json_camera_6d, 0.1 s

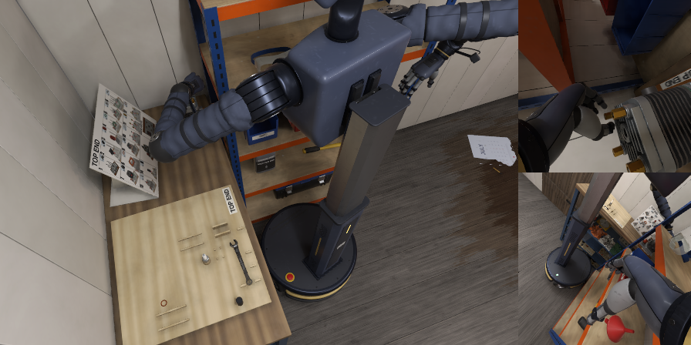R 608 -315 1254, 3 55 83, -88 41 -24, 96, tips 15 -12 123, 21 106 124, 4 106 125, -13 107 122, -28 104 102. L -291 -351 1386, -49 -11 86, -75 56 -35, 18, tips 15 -24 124, 15 -70 125, 6 -44 74, -10 -40 66, -21 -39 60. Base. Camera 1135, -4 -55 -83
{"right": {"position": [0.608, -0.315, 1.254], "rotation": [0.473, 0.724, -0.502, -0.880, 0.411, -0.237], "gripper": 0.096, "thumb": [0.015, -0.012, 0.123], "index": [0.021, 0.106, 0.124], "middle": [0.004, 0.106, 0.125], "ring": [-0.013, 0.107, 0.122], "little": [-0.028, 0.104, 0.102]}, "left": {"position": [-0.291, -0.351, 1.386], "rotation": [0.449, 0.818, 0.360, -0.748, 0.564, -0.351], "gripper": 0.018, "thumb": [0.015, -0.024, 0.124], "index": [0.015, -0.070, 0.125], "middle": [0.006, -0.044, 0.074], "ring": [-0.010, -0.040, 0.066], "little": [-0.021, -0.039, 0.060]}, "base": [0.000, 0.000, 0.000]}

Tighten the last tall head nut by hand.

{"right": {"position": [0.608, -0.315, 1.254], "rotation": [0.473, 0.724, -0.503, -0.880, 0.410, -0.237], "gripper": 0.096, "thumb": [0.015, -0.012, 0.123], "index": [0.021, 0.106, 0.124], "middle": [0.004, 0.106, 0.125], "ring": [-0.013, 0.107, 0.122], "little": [-0.028, 0.104, 0.102]}, "left": {"position": [-0.292, -0.362, 1.366], "rotation": [0.493, 0.799, 0.344, -0.723, 0.596, -0.349], "gripper": 0.018, "thumb": [0.015, -0.024, 0.124], "index": [0.014, -0.070, 0.125], "middle": [0.006, -0.044, 0.073], "ring": [-0.010, -0.040, 0.066], "little": [-0.021, -0.039, 0.060]}, "base": [0.000, 0.000, 0.000]}
